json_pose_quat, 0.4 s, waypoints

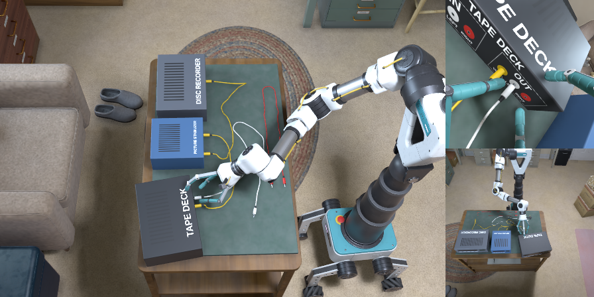R 744 -28 82, 67 3 -74, 33 -91 26, 63, tips 0 -32 199, 44 23 198, -27 16 199. Base. Camera 778 775 1785, -7 -50 -86, -99 11 2
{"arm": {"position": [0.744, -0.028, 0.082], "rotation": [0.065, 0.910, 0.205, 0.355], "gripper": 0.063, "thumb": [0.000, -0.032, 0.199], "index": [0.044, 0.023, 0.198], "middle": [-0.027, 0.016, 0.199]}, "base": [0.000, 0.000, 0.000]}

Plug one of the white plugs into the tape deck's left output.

{"arm": {"position": [0.734, -0.028, 0.054], "rotation": [0.060, 0.899, 0.198, 0.386], "gripper": 0.051, "thumb": [0.000, -0.025, 0.199], "index": [0.047, 0.027, 0.199], "middle": [-0.022, 0.013, 0.199]}}
